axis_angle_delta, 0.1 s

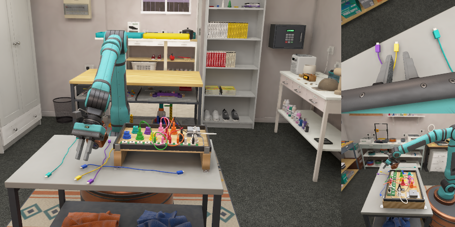R 749 284 67, 59 9 -80, 15 -99 0, 21. Camera 1610 1023 568, -87 -39 -29, -42 91 2

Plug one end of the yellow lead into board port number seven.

position: 0.4 0.1 -0.3; rotation: -0.21 0.22 -0.95 0.3; gripper: 2.4
